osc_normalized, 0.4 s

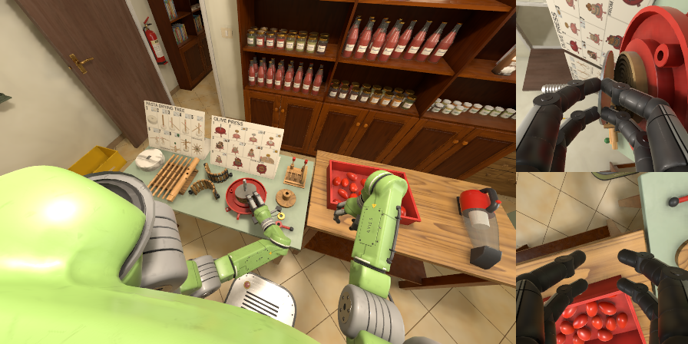R 459 -199 209, 1 0 -100, 17 99 0, 34, tips 18 -25 147, 18 25 147, -18 25 147, -18 -25 147. L 454 208 128, 64 76 -12, -8 -9 -99, 0, tips 18 5 146, 18 -8 146, -18 -8 146, -18 5 145. Base. Head 22 54. Camera 100 27 862, 55 23 -80, 38 -93 0

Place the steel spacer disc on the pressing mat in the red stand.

[-0.001, -0.002, 0.000, 0.000, 0.000, 0.000, 0.46, 0.000, 0.000, 0.000, 0.000, 0.000, 0.000, 0.000, 0.000, 0.000, 0.000, 0.000, 0.000, 0.005, 0.003, -0.054, -0.113, 0.094, 0.006, 1.00, 0.000, 0.000, 0.000, 0.000, 0.000, 0.000, 0.000, 0.000, 0.000, 0.000, 0.000, 0.000, 0.000, 0.000, 0.000, 0.000, 0.000]
